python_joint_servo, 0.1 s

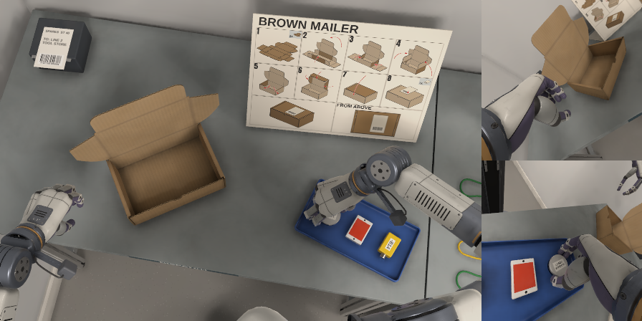R joints 5 58 -31 104 89 -64 -77, 361 -269 22, 0 0 -100, -5 100 0, 50, tips 15 15 125, 23 79 126, 6 79 125, -10 40 66, -22 39 59. L joints 1 51 -9 118 58 -53 -7, 494 268 159, 18 -12 -98, -82 53 -21, 26, tips 15 -26 125, 21 -67 126, 4 -67 125, -12 -68 122, -27 -70 109. Torso joints 840. Camera 129 4 1245, 32 -9 -94, -29 -96 -1
right.servo_j([0.086, 1.007, -0.546, 1.810, 1.545, -1.119, -1.336])
right.gripper.move(0.050)
right.move_thumb(0.015, 0.015, 0.125)
right.move_index(0.023, 0.079, 0.126)
right.move_middle(0.006, 0.079, 0.125)
right.move_ring(-0.010, 0.040, 0.066)
right.move_little(-0.022, 0.039, 0.059)
left.servo_j([0.016, 0.894, -0.152, 2.051, 1.010, -0.918, -0.130])
left.gripper.move(0.026)
left.move_thumb(0.015, -0.026, 0.125)
left.move_index(0.021, -0.067, 0.126)
left.move_middle(0.004, -0.067, 0.125)
left.move_ring(-0.012, -0.068, 0.122)
left.move_little(-0.027, -0.070, 0.109)
torso.move(0.840)

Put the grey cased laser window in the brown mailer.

right.gripper.move(0.031)
right.move_thumb(0.015, 0.018, 0.125)
right.move_index(0.023, 0.075, 0.126)
right.move_middle(0.006, 0.074, 0.125)
right.move_little(-0.021, 0.039, 0.059)
left.move_thumb(0.015, -0.026, 0.124)
left.move_middle(0.004, -0.067, 0.126)
